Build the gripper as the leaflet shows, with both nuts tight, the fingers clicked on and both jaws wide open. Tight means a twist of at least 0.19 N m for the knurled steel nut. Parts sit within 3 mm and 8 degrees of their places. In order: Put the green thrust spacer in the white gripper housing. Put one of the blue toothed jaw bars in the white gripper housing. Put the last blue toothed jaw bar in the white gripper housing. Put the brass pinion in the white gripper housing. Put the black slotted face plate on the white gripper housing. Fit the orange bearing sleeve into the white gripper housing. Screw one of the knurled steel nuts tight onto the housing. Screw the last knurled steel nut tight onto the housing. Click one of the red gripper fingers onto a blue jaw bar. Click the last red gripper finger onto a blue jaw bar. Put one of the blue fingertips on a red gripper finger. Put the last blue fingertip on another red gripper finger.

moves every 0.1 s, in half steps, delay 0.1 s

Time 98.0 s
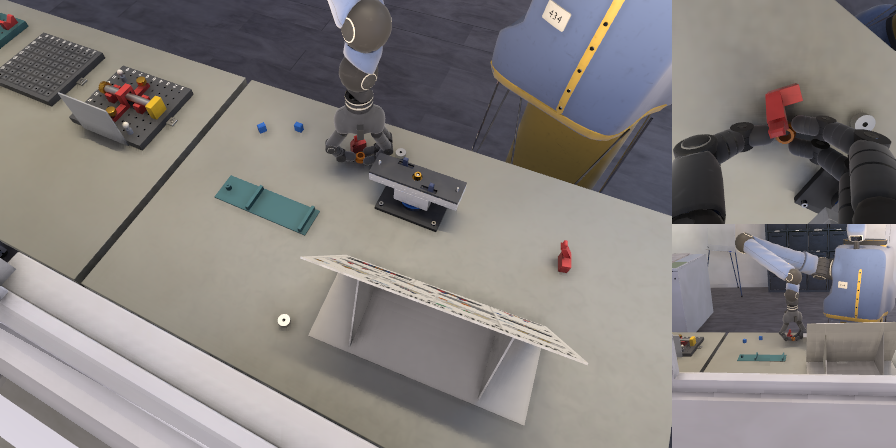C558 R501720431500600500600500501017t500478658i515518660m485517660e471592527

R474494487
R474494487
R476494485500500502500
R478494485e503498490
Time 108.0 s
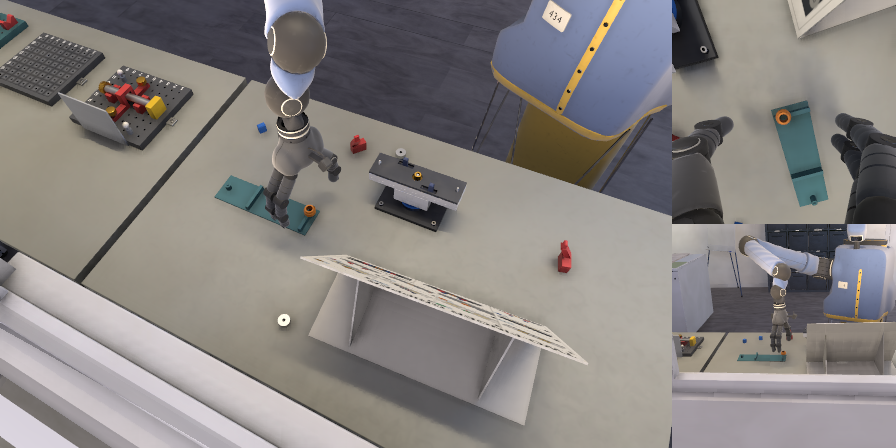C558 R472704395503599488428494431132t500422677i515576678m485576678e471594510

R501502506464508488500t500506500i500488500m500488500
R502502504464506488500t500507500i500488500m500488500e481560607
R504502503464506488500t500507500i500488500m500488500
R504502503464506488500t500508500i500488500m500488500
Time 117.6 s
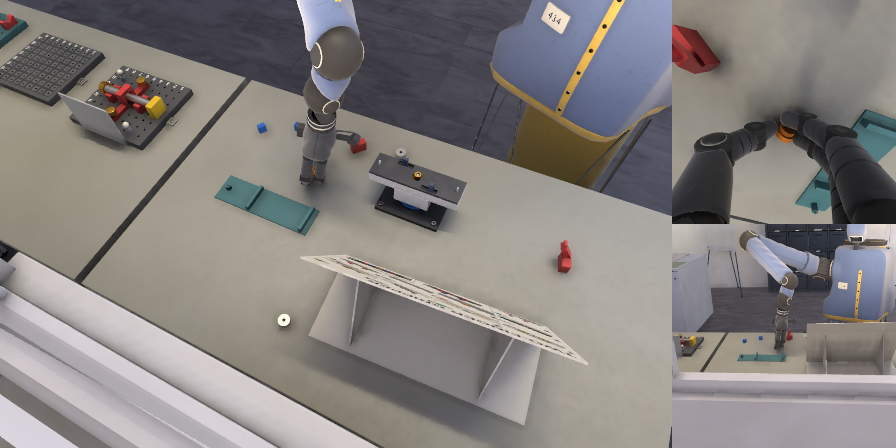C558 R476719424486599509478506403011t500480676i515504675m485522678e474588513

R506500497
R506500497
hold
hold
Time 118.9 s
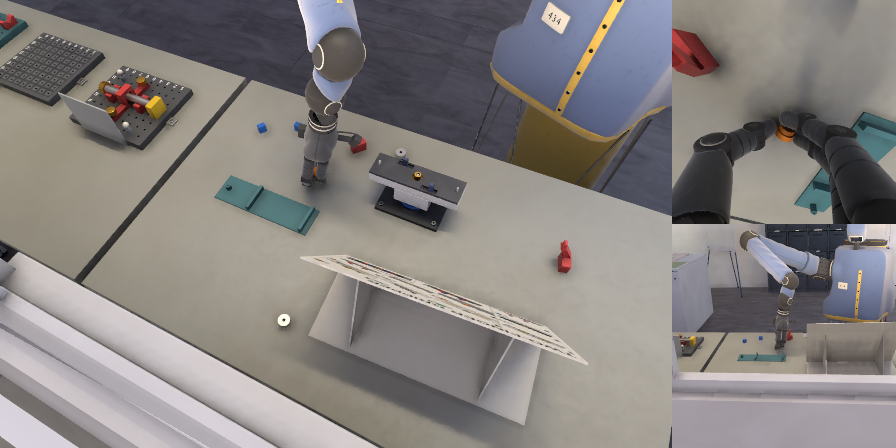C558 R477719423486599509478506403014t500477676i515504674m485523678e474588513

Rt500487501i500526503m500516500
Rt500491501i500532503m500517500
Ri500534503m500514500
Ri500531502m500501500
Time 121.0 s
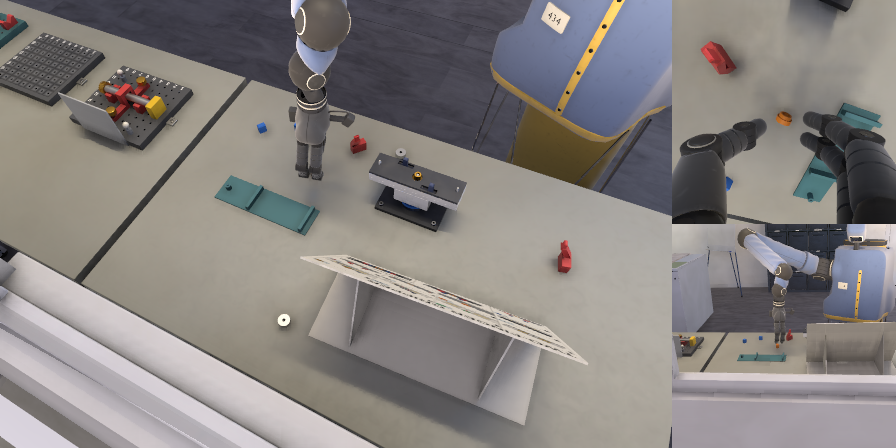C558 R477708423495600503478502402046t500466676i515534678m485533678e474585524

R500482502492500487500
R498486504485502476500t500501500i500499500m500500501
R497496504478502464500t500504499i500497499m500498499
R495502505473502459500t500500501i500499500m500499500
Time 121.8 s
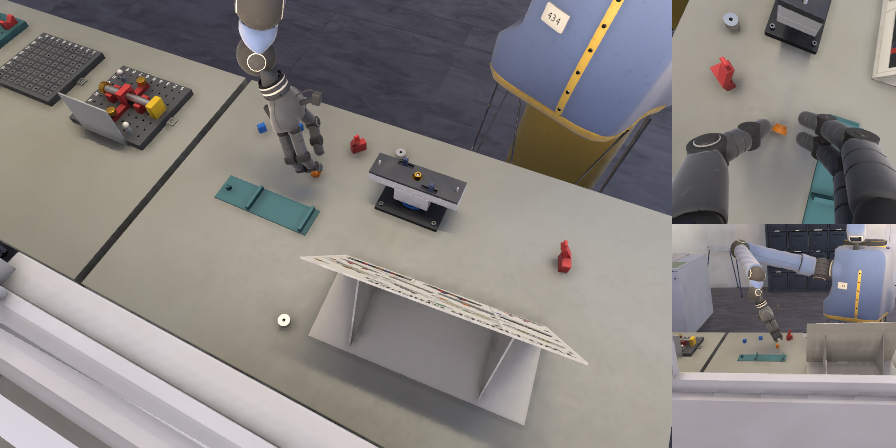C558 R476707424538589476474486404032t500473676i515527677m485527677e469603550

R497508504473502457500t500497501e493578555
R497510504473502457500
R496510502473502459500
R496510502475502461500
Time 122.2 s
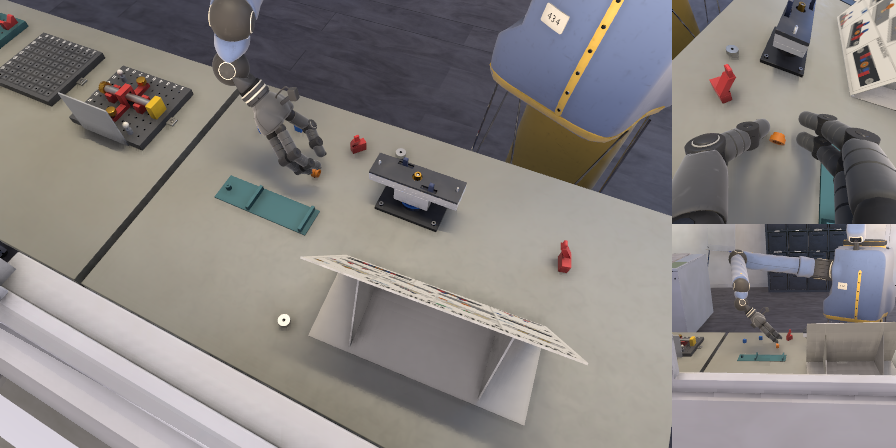C558 R475709425565564459466476409036t500470677i515528678m485528678e466624564

R498512502478502464500
R500512502482502470500
R500510502485500478500
R502510502490500483500
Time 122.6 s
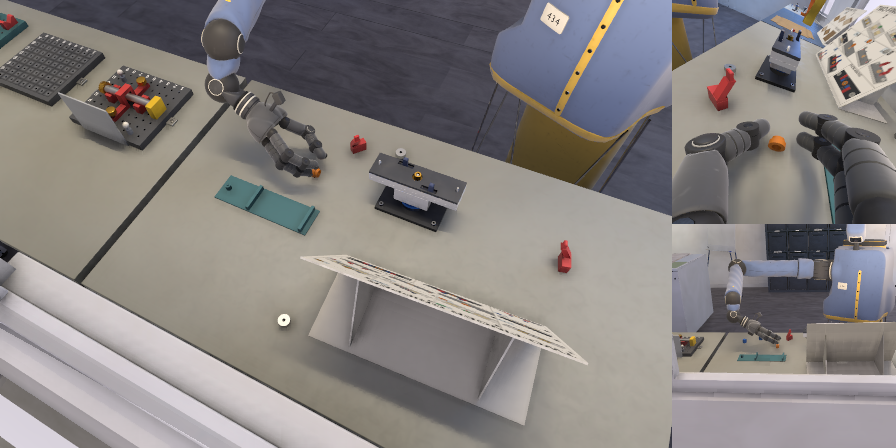C558 R474711425576544452460473412036t500470677i515529678m485528678e466635568

R504512502493502489500
R502508500
hold
hold
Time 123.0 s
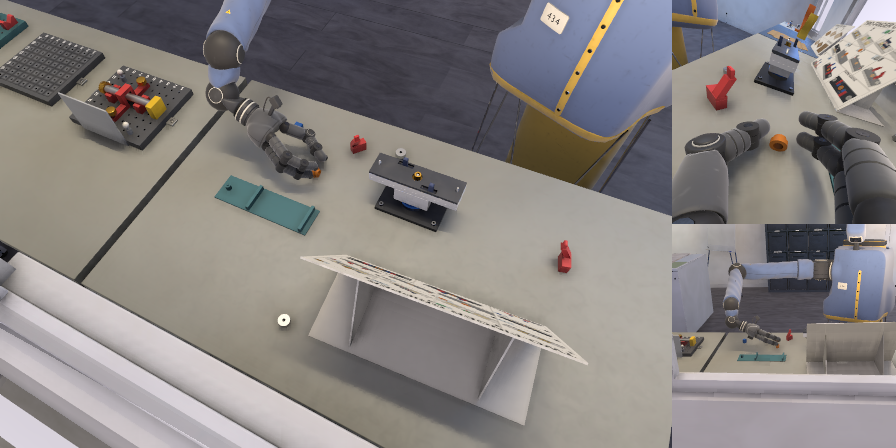C558 R474713425578537450458471414036t500470677i515529678m485528678e466642569

hold
R502498500
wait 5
R504496500
hold
hold
hold
R504502498
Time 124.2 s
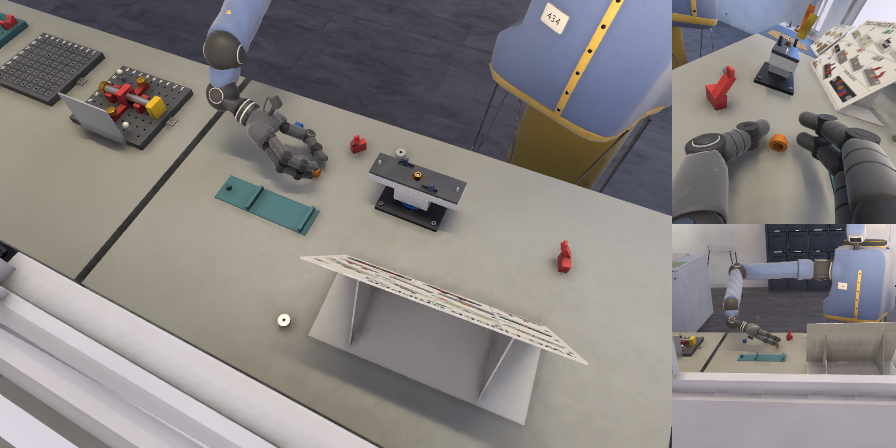C558 R474713425578537450458471414036t500470677i515529678m485528678e466642569

R504506498500498500500
R504512498
R504516500
R504518500
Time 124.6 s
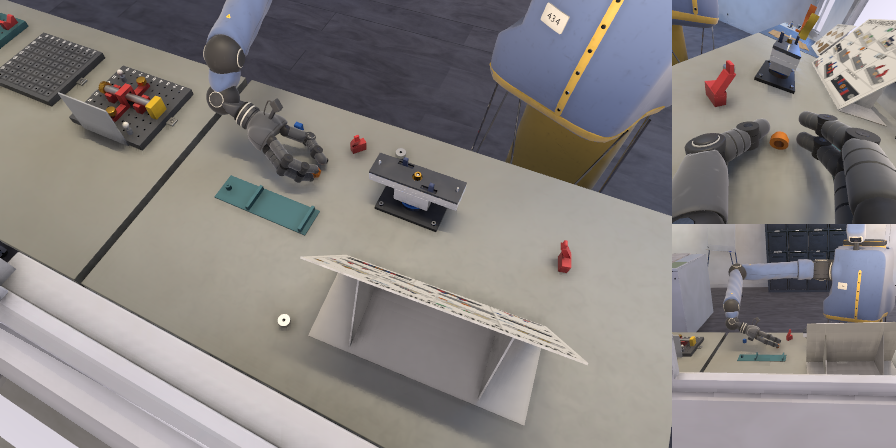C558 R475716425578537450459471414036t500470677i515529678m485528678e466643568

R504514500
R504510500
R504506500e497500494
R502502500e497498494
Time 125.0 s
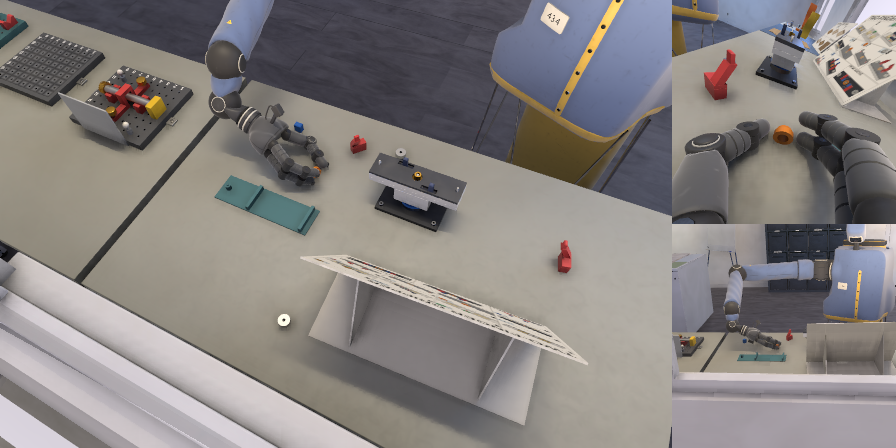C558 R475719425578537450459471414036t500470677i515529678m485528678e465644567

Re501502494
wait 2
Rt500504500i500497500m500497500
Rt500505500i500496500m500496500
Rm500496500
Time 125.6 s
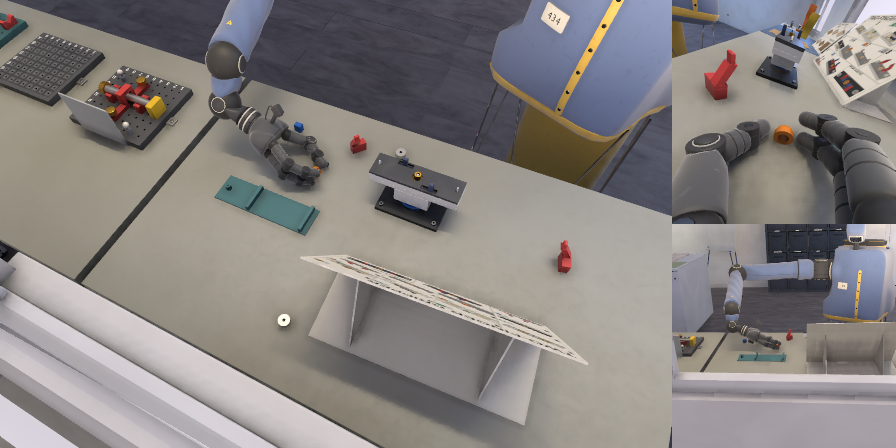C558 R475719425579537450459472413035t500471677i515528678m485528678e465644567

Rt500505500i500496500m500496500
Rt500504500i500496500m500496500
Rt500505500i500496500m500496500
R504498500t500504500i500496500m500496500
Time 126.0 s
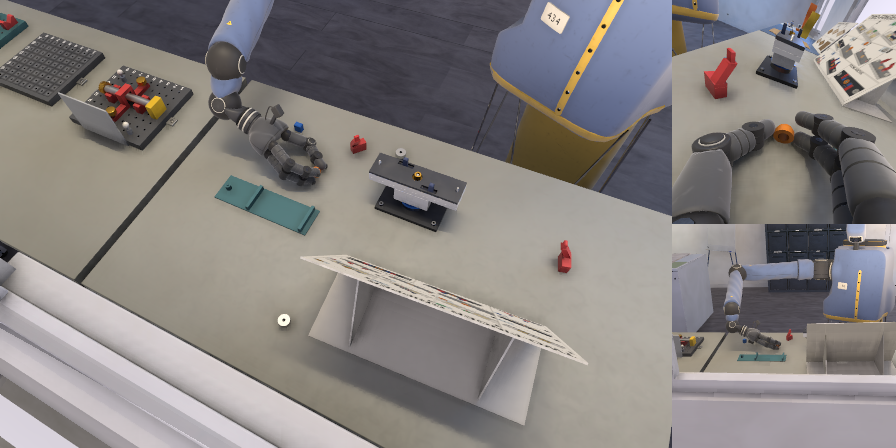C558 R474719425578537450459472414022t500478676i515522678m485523678e465644567

Rt500499500i500496500m500501500
Ri500496501
Ri500496501
Ri500495500
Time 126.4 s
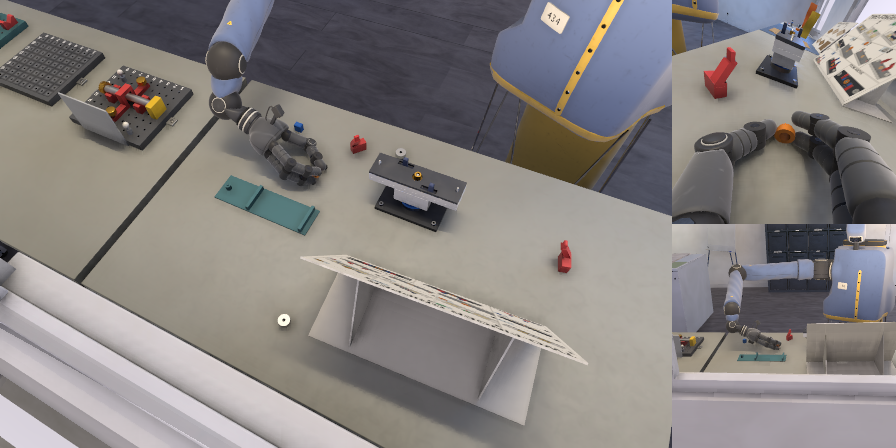C558 R475719425578537450459471414020t500478676i515518678m485523678e465644567

Ri500494500
Ri500494500
Ri500495500
Ri500494499
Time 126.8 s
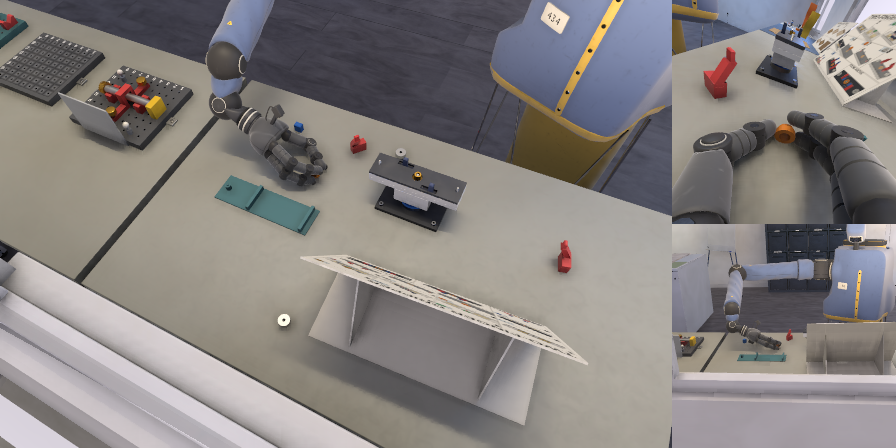C558 R475719425578537450459471414017t500478676i515512678m485524678e465644567

Rt500502500i500498499m500498500
Rt500503499i500499499m500497499
hold
Rt500503499m500497499
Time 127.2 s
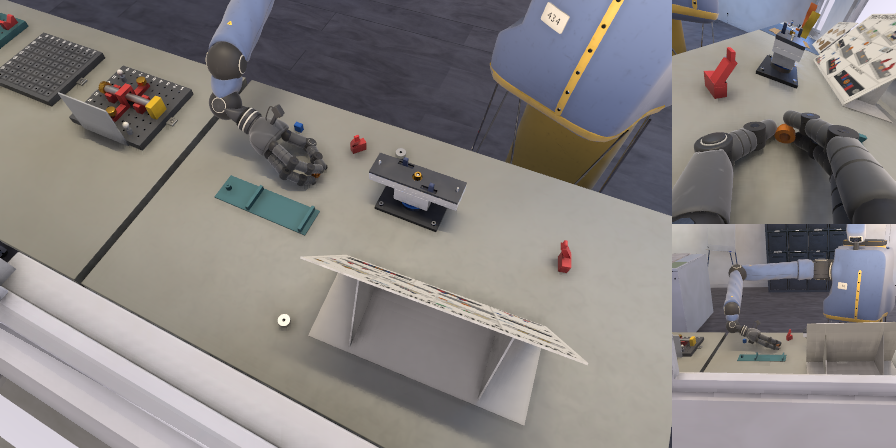C558 R475719425578537450459471414014t500479676i515508677m485523678e465644567

Ri500499500
hold
R502496500
R502488500m500496499
R504480500502500504500
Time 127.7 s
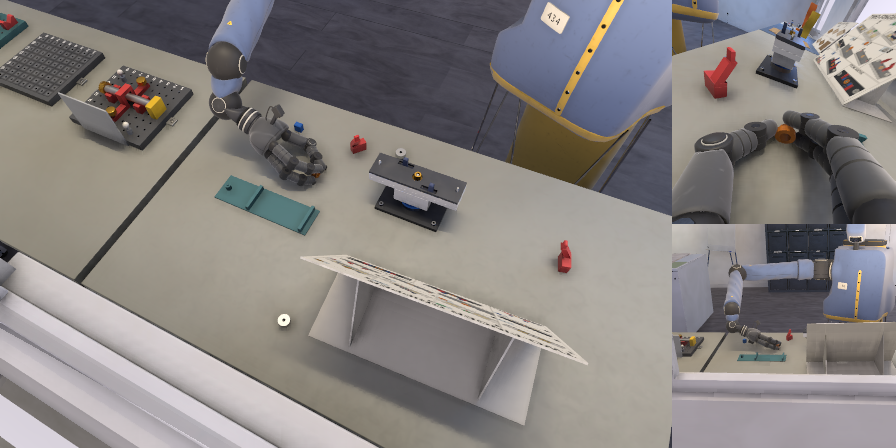C558 R475719425578537450459471414013t500480676i515507677m485523678e465644567

R506482497510500517500t500503499
R507488495520500530500
R510490497524500535500i500499499m500496499e499424474
R510492497525500537500t500504499m500495499e501422472
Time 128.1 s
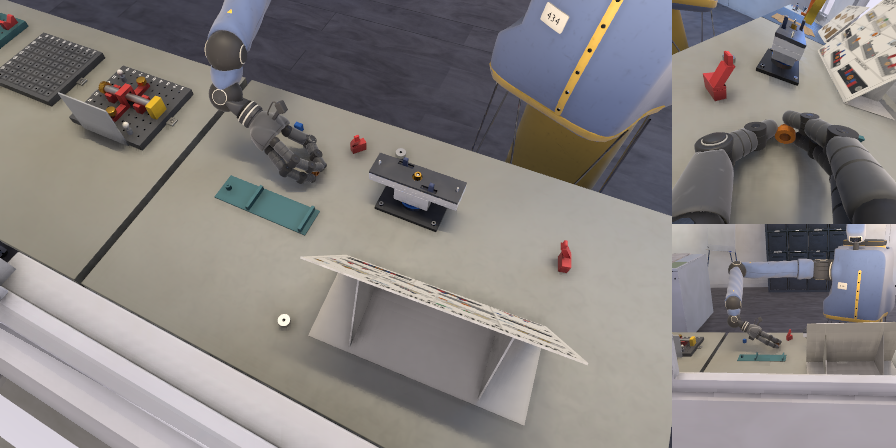C558 R475717424573549453462473412013t500480676i515507677m485523678e465637566

R506492497523500538500t500505499i500498499
R508494497525498537500t500506498i500498499m500494498
R508494497525498537500m500493498
R509492495525500537500i500498499m500492498
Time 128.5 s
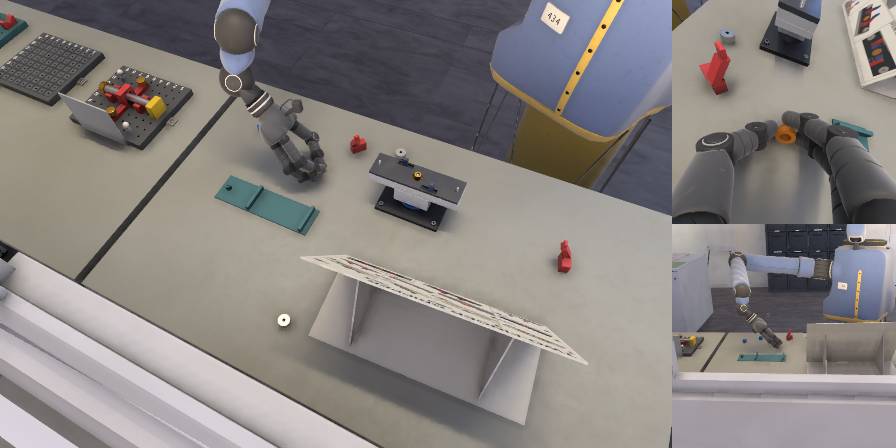C558 R476717424554577466469480407011t500481676i515506676m485523678e466618558

R509494495525500539500e505434443
R509496495525500539500i500499500e508430433
R509496495525500537500
R509496495525500537500
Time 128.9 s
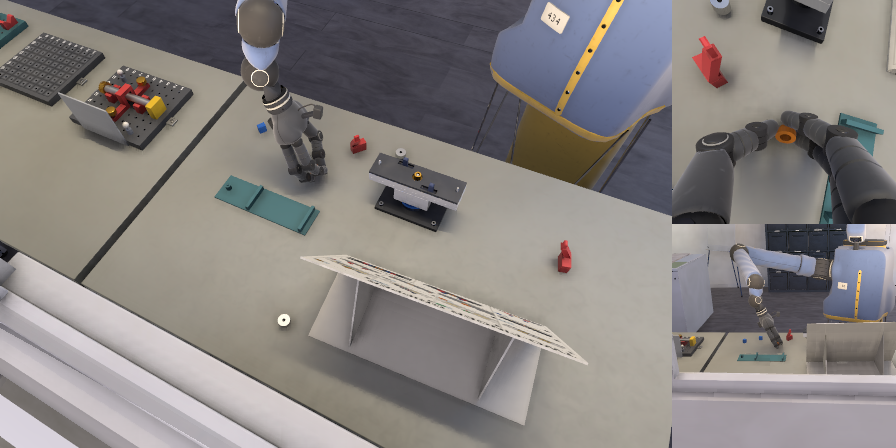C558 R476717424533592479472488405010t500481676i515505676m485523678e467607549

R509498495522500534500
R509500495520498530500
R508500497517500526500
R508498497515500520500e513468440
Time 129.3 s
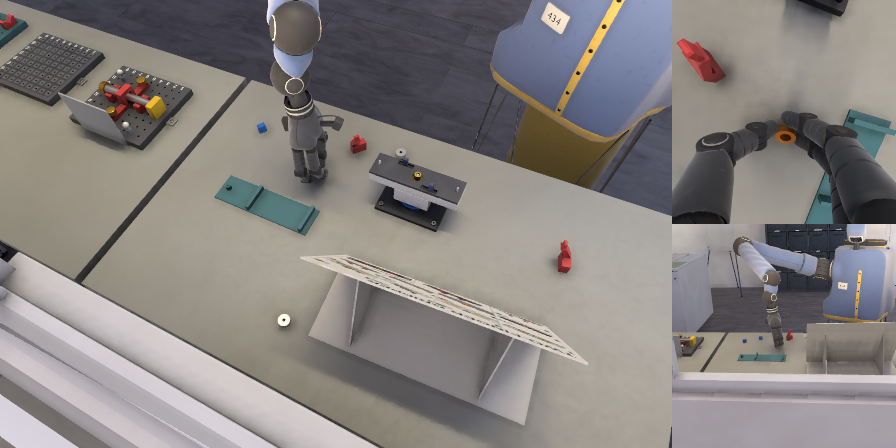C558 R477717423507600495475497403010t500481676i515505676m485523678e470595530

R506498497510500515500
R504498498505500509500
R504498500503500506500
hold
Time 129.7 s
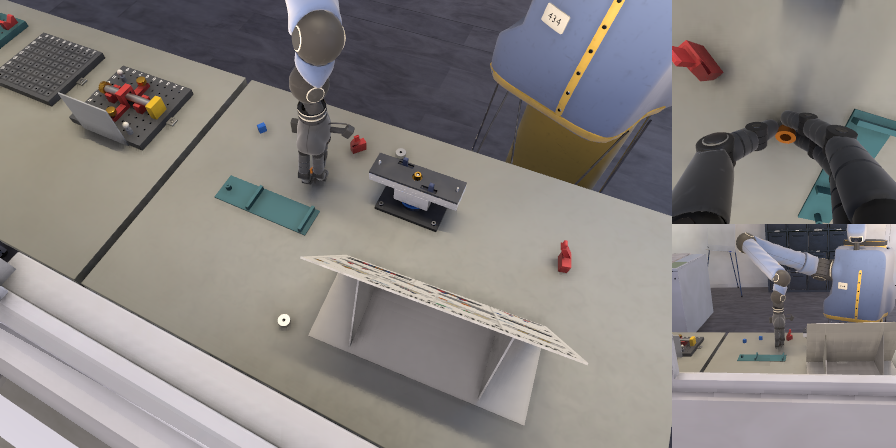C558 R477717423497600501475501403010t500481676i515505676m485523678e472591523

hold
R504498500
hold
hold
hold
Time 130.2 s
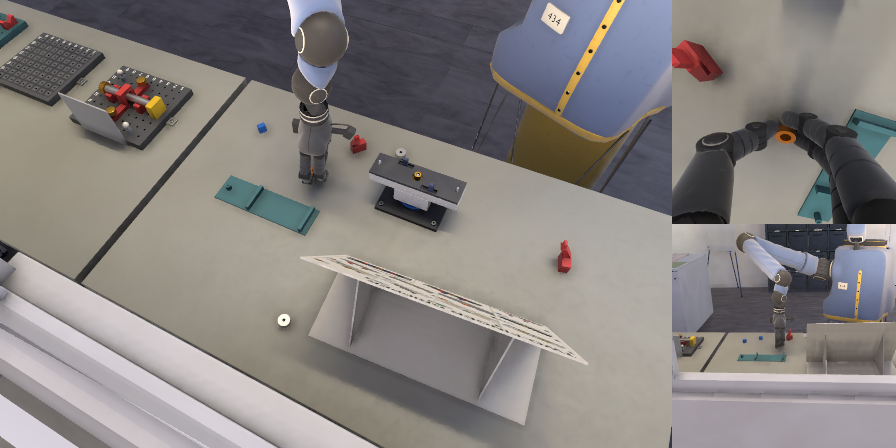C558 R477718423496600502475501403010t500481676i515505676m485523678e472591523

R504500500500500504500
R504504500501500508500
R504504500501502510500
R504504500501502510500m500491497
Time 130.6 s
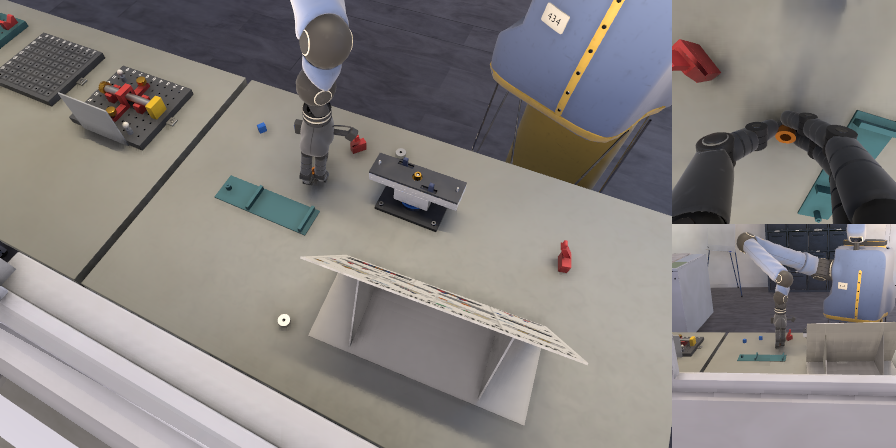C558 R477719423493600502475500403010t500481676i515505676m485523678e472591522

R504502500
R504500500500500504500
hold
hold
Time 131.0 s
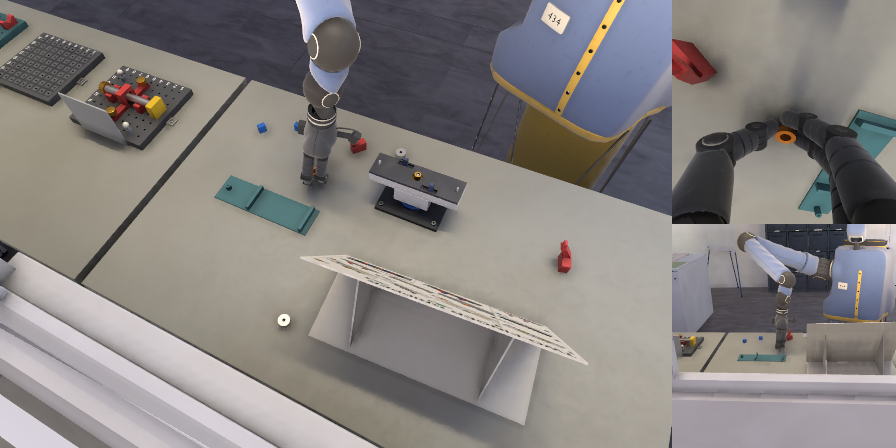C558 R478719423488599503474500404010t500481676i515505676m485523678e473590520

hold
Rt500503499m500496499
Rt500501500m500499500
Rt500498500i500502500m500501500
Rt500497500i500503500m500502500
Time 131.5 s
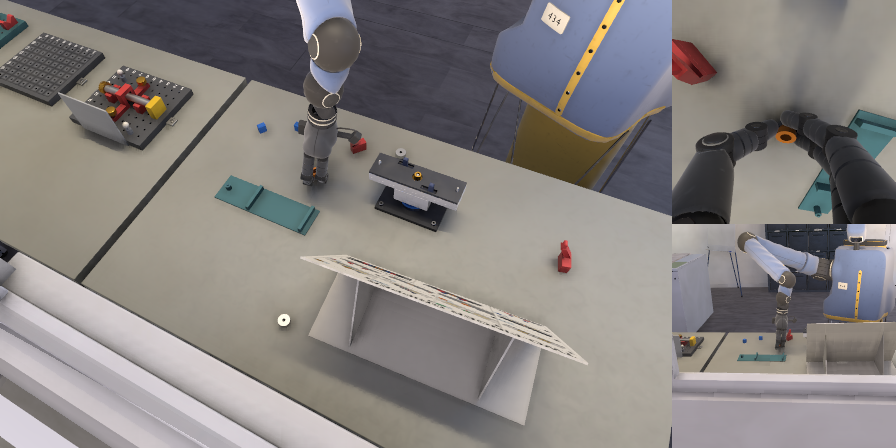C558 R478719423488599503474500404011t500481676i515505676m485524679e473590520

Rt500495500i500505500m500503499
Rt500490500i500515501m500508499
Rt500481501i500525502m500513500
Rt500481501i500531501m500509500
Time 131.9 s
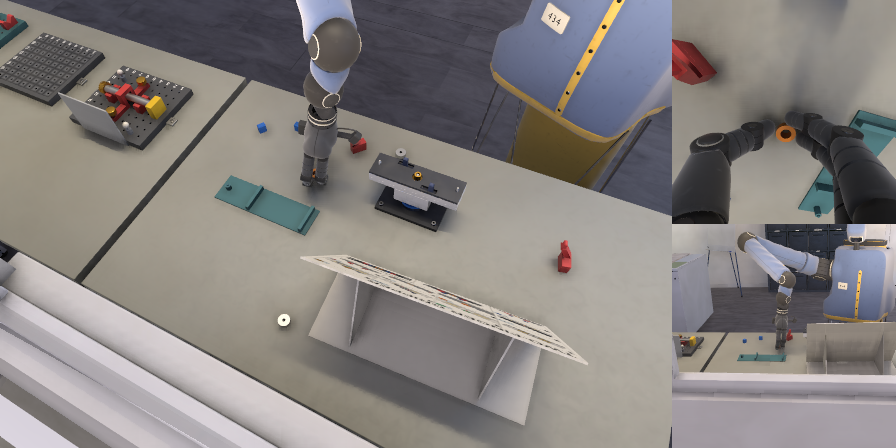C558 R478719423488599503474500404025t500474675i515513676m485529678e473590519

Rt500484501i500530501m500502500
Rt500494500i500524500
Rt500501500i500505502m500499500
Rt500507499i500492501m500498499
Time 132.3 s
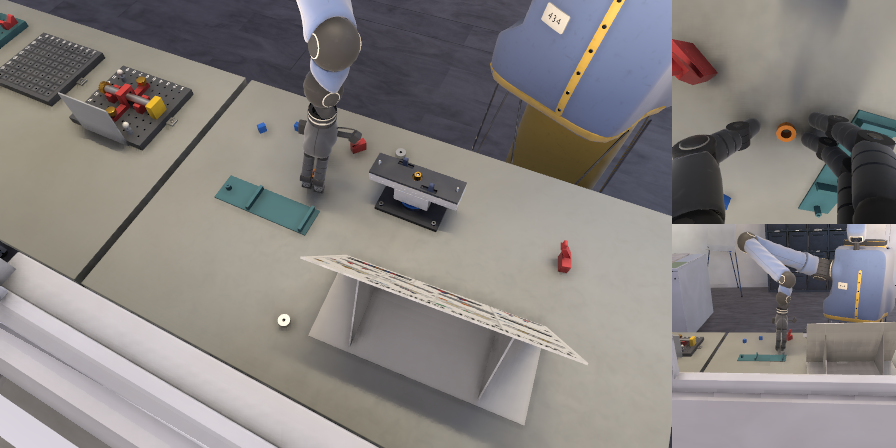C558 R478719423488599503474500404059t500458676i515543676m485535678e473590520

R502496500500500500500t500509499i500487501m500496499
R502490502t500508499i500487500m500496499
R502478502500500498500t500506499i500491499m500496499
R502464500499500494500t500505500m500496500
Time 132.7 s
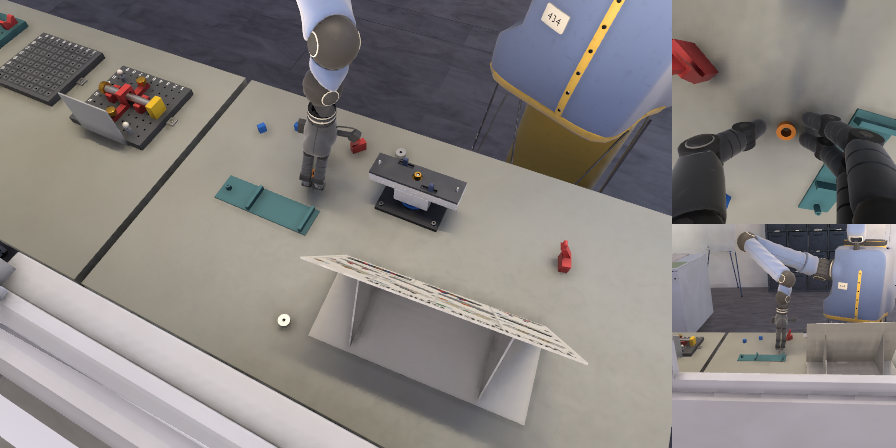C558 R478718423489599502474499403042t500466675i515531677m485531677e473590520

R502462500499500492500t500498501i500504501m500503501
R502464500499500492500e502492518
R502470500499500494500t500496501e504492514
R502478500500500496500e501496510
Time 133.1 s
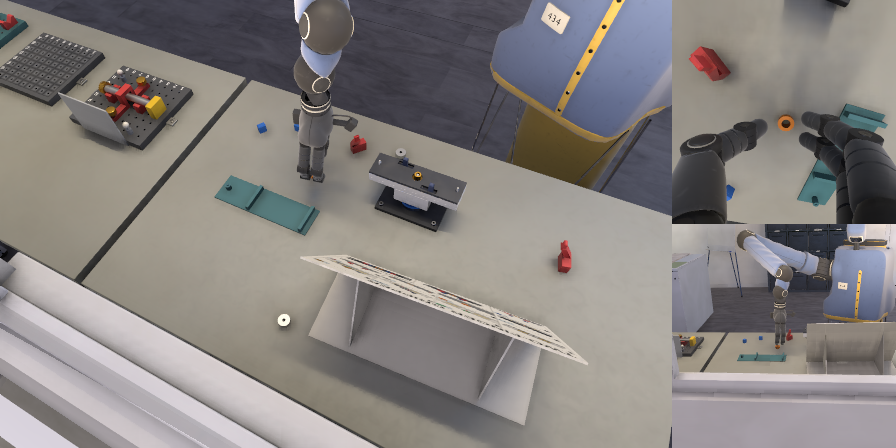C558 R478710423495600501474500403045t500466676i515533678m485533678e474587525

R502488500500500496500
R502492500
R502496500
hold
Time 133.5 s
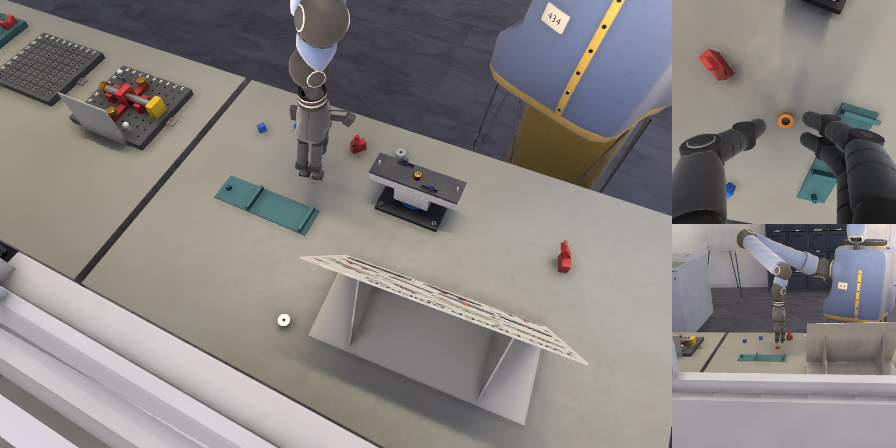C558 R477708423497600501474500403046t500465676i515533678m485533678e474587526

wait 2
R500492500500494500500t500504500i500495500m500496500
R496490502500486498500
R492502503500476496500t500504500i500495500m500496500
R490516501500472496500t500504500i500496500m500496500
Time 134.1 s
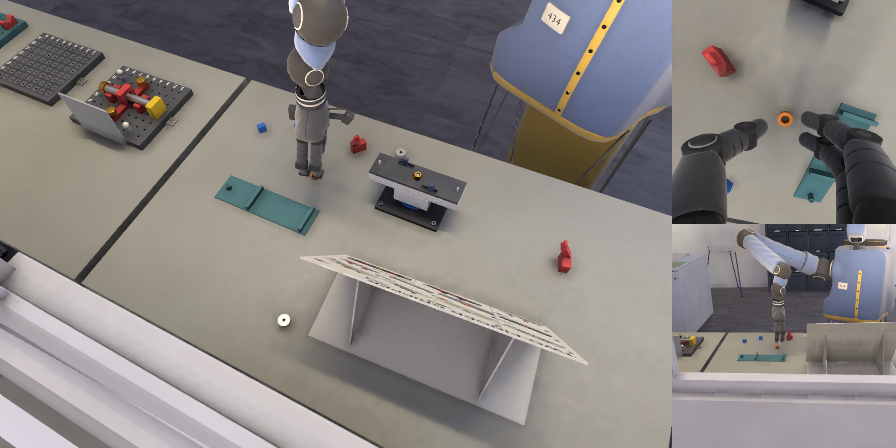C558 R477707423498600500481500402039t500468676i515529678m485530678e474587527

R494522501500480496500t500502500i500498500m500498500
R498520500500490498500t500502500m500498500e496510498
R500510500500496500500t500502500i500498500e498506498
R502500500t500501500i500499500e498504500
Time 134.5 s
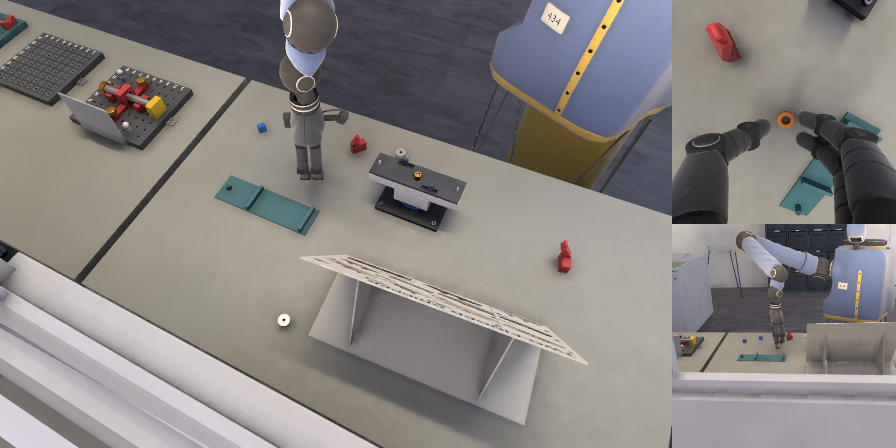C558 R475713424500600500494500400033t500471676i515527678m485527678e473589527

Rt500502500i500498500m500499500e496508500
R504498500t500500501i500501500
Rt500499500i500501500
Rt500499500
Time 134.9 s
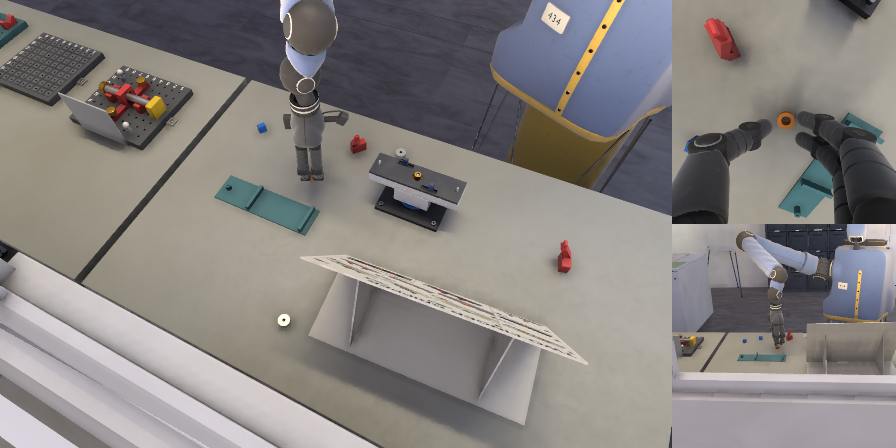C558 R475713424500600500494500400031t500473677i515526678m485526678e473589527

hold
hold
R502504500
R502512500
R502520500
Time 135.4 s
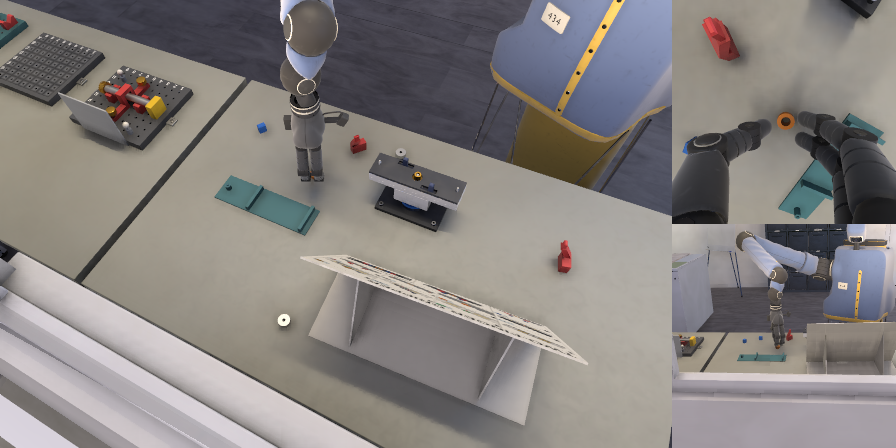C558 R475714424500600500494500400032t500472676i515527678m485526678e472590527

R502524500
R502520500
R502512500
R504504500
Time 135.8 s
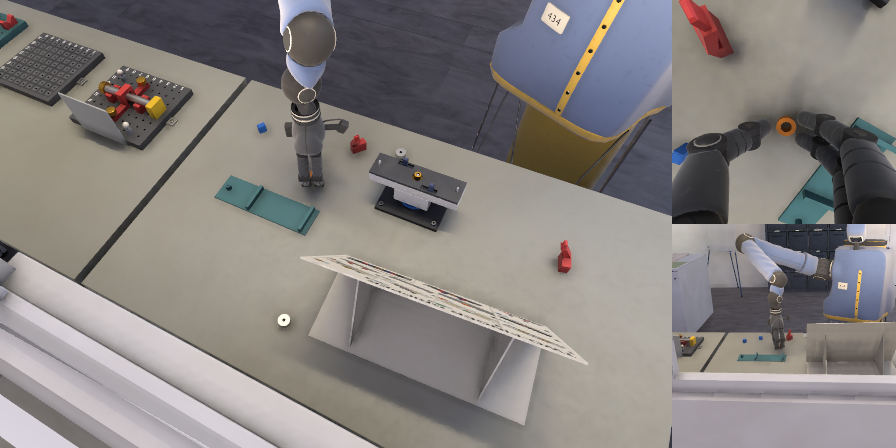C558 R475719424500600500494500400032t500472676i515527678m485526678e471593526

R504500500
Rt500504500i500496500m500497500
R502500500m500496500
Rt500505500i500495500
Rt500505500i500495500m500496500
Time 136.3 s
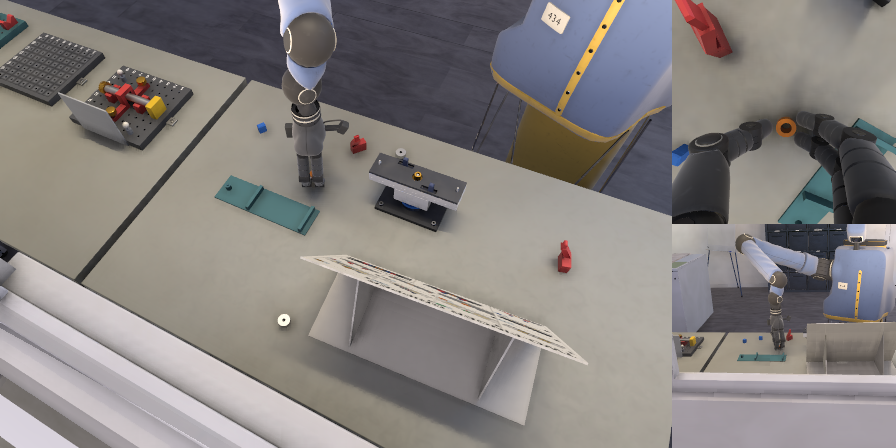C558 R475719424500600500494500400027t500475676i515524678m485524678e471593526

Rt500505500i500496500m500496500
Rt500505500i500496500
Rt500505500i500495500m500496500
Rt500501500i500501500m500496501
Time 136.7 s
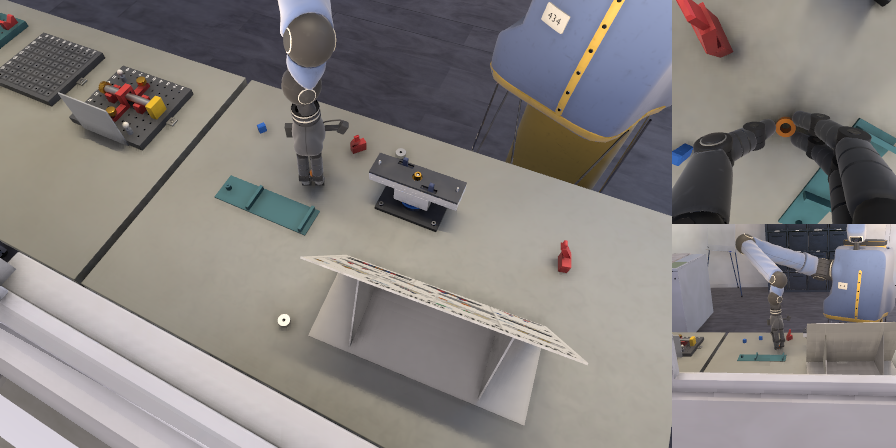C558 R475719424500600500494500400019t500478677i515520678m485520678e471593526

Ri500501500
Rt500504498i500497499m500500499
Rt500507497i500494498m500498498
Rt500510497i500492498m500496498
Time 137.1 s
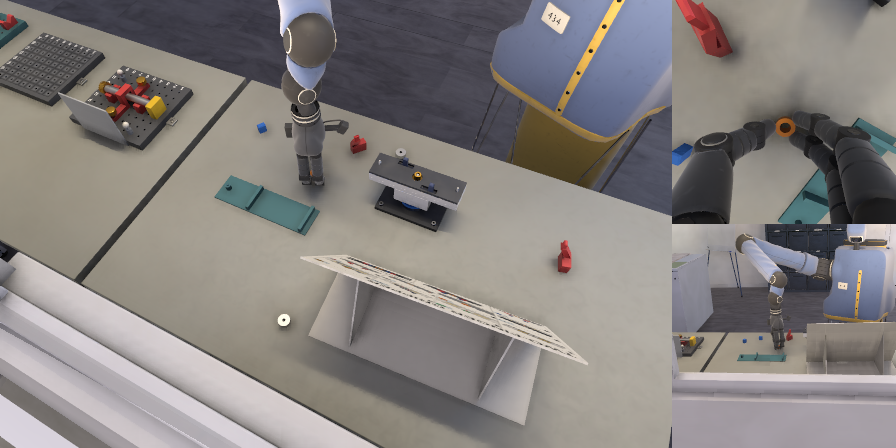C558 R475719424500600500494500400018t500479677i515519678m485518678e471593526

Ri500493498m500495498
hold
Rt500507498
hold
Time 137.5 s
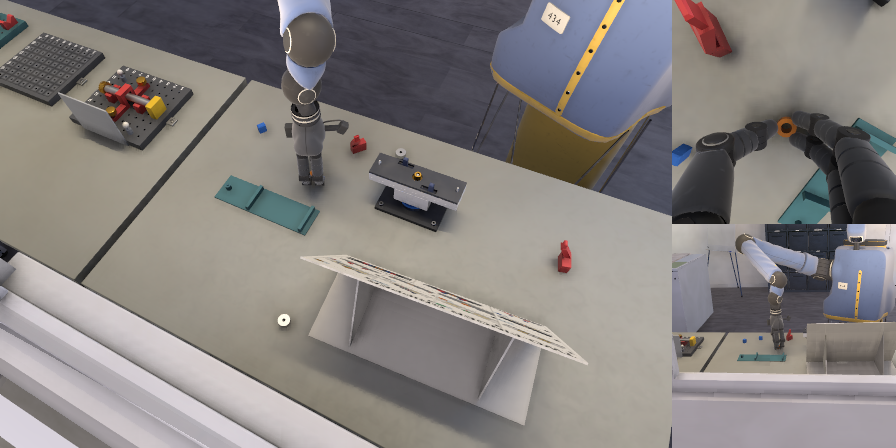C558 R475719424500600500494500400016t500481676i515519678m485518677e471593526

hold
R504478500500498500500e506486501
R510454499500494500500
R527424491500474502500
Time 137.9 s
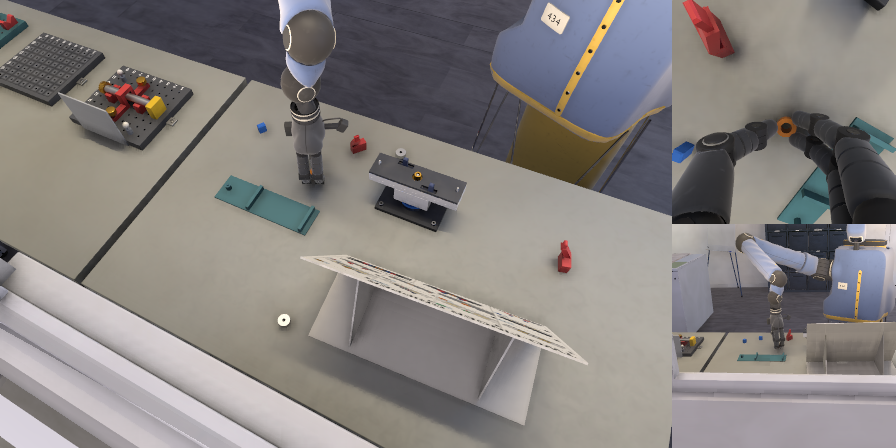C558 R475716423500600500496500400016t500480676i515519678m485518677e472592526

R544410485500454502500e525446493
R556416477502440500500e528442484
R563432474502432500500e527450477
R563448474502430500500e525458475
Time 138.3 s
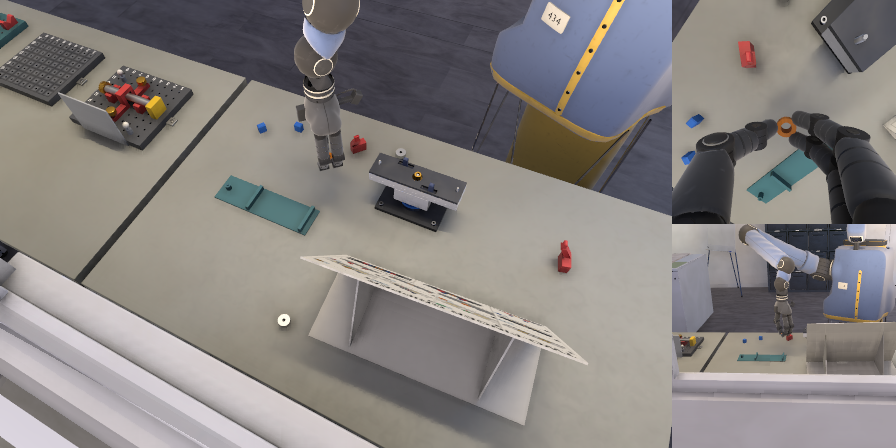C558 R485699420500600500532500405016t500480676i515519678m485518677e477580525

R563456474502430500500e525462473
R563462474502432500500e523466473
R565466474500430498500e523468471
R565472474500430498500e521472471
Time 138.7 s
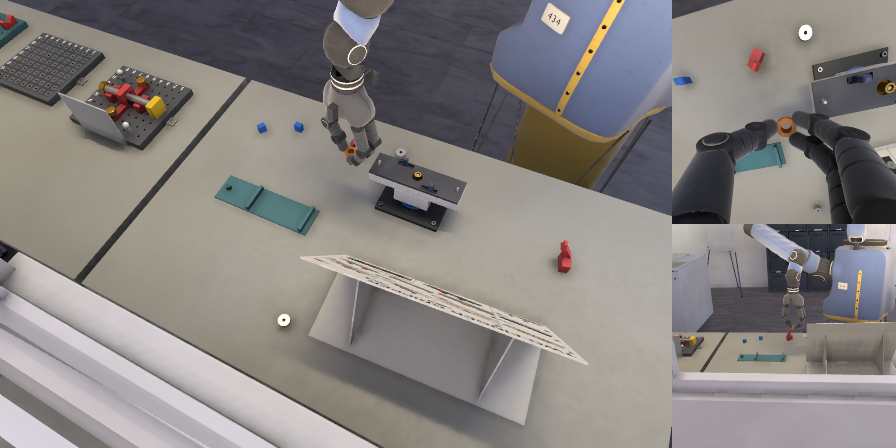C558 R498690414499600500576500435016t500480676i515519678m485518677e483570519

R563476474502430500500e522474467
R563482474502430500500e522476465
R565486474500430500500e522478467
R565490474500432500500e522480467
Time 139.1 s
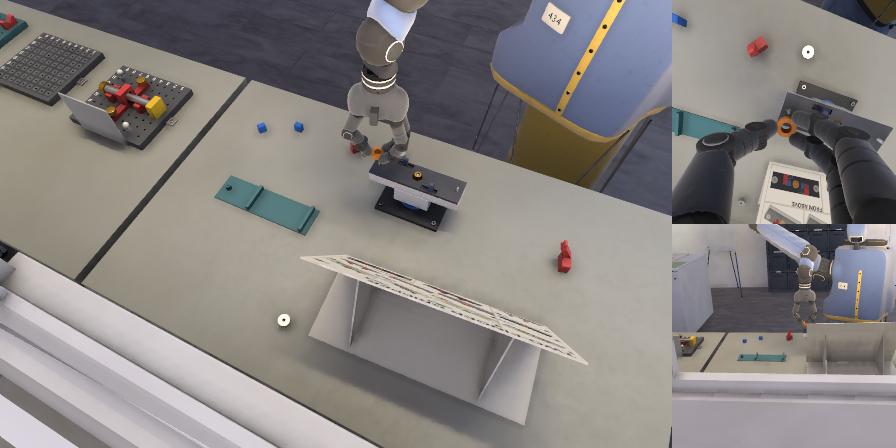C558 R512686408500600500599501484016t500480676i515519678m485518677e489563511

R563494474500432500500e520484465
R560500477500436498500e518488464
R554504479500442498500
R542510485500454500500
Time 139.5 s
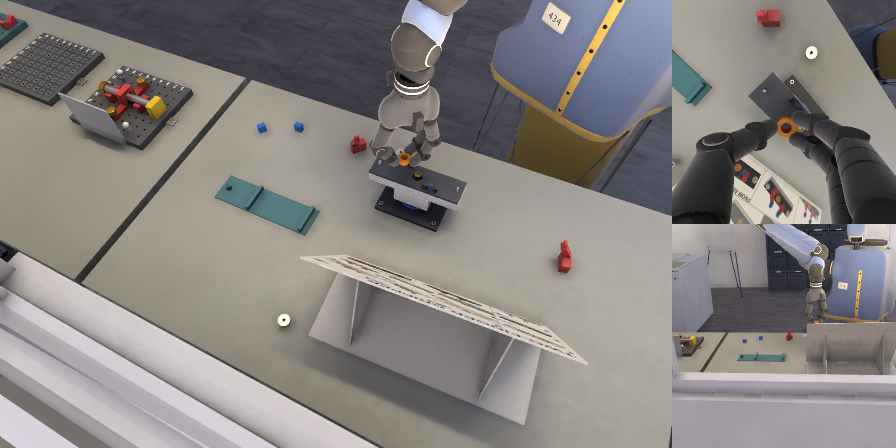C558 R525686403500600500594500534016t500480676i515519678m485518677e495558503

R535516488500466500500
R523518491500478500500
R511516495500488500500
R506510497
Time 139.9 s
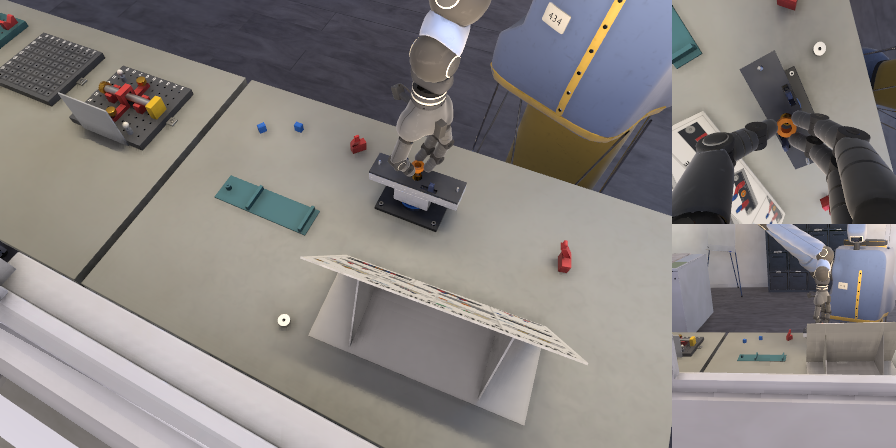C558 R531690401500600500583500556016t500480676i515519678m485518677e497558496

R504504500
hold
hold
hold
hold
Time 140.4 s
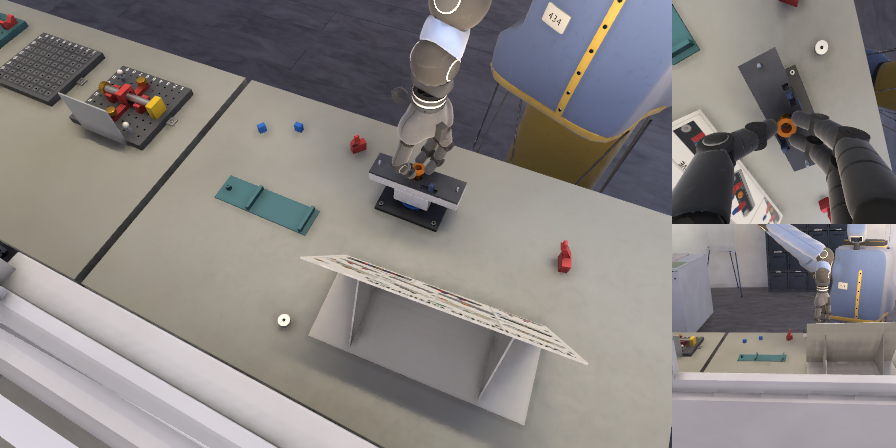C558 R531691401500600500583500556016t500480676i515519678m485518677e496559496

hold
R504500500502500500500
R504504500504500500500
R504504498504500500500
R504502498504500500500
R504502500
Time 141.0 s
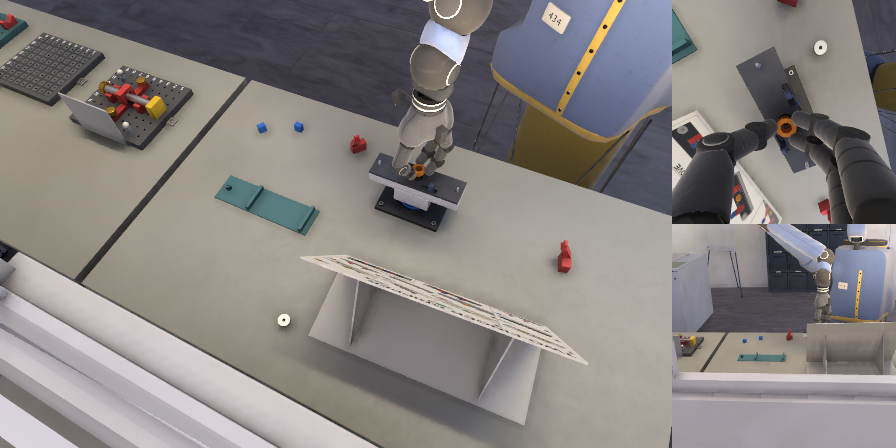C558 R532692400500600502583498556016t500480676i515519678m485518677e497559493

hold
hold
hold
hold
R502498500500500502500
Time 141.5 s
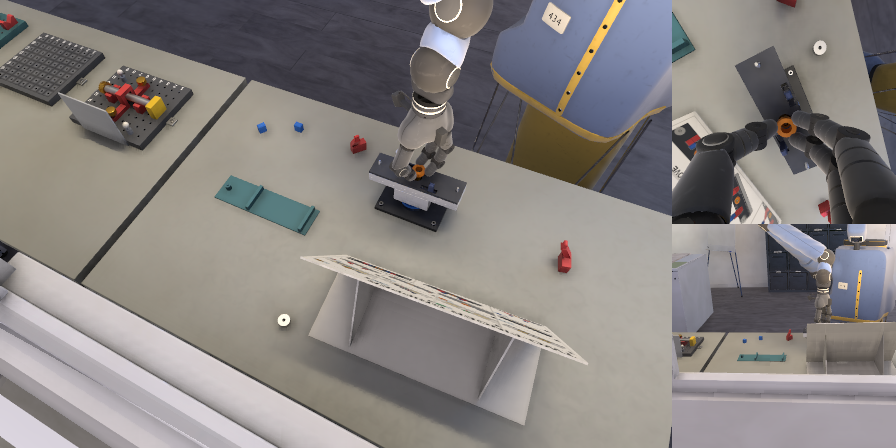C558 R532692400500600503583498556016t500480676i515519678m485518677e497560493

R500500502
R502506502502500502500
R502510500
R502510500
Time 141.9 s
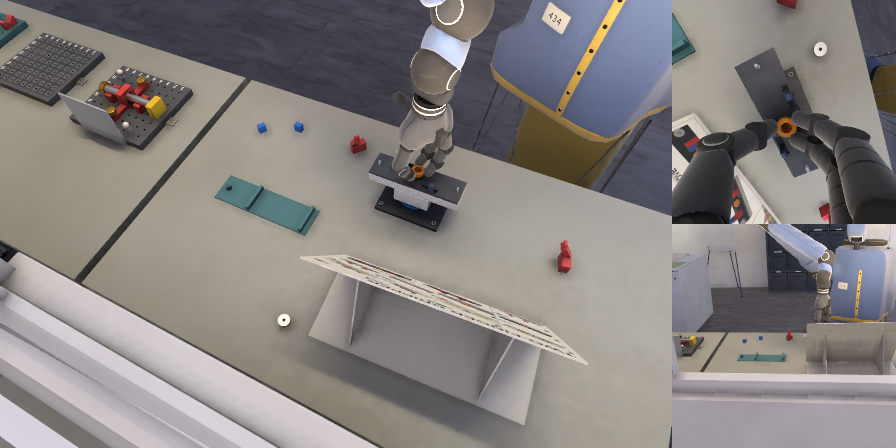C558 R532693401499600504583498556016t500480676i515519678m485518677e497560492

R500506500e498504500
R500504500e500502500
R502504500i500492497
hold
